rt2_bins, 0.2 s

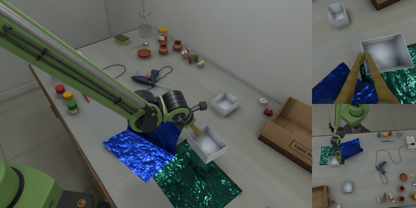R 378 -685 101, 32 -40 -86, -79 -62 -1, 1. Camera -173 -584 800, 70 9 -71, 13 -99 0

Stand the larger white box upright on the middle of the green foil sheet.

0 94 143 126 129 129 124 255
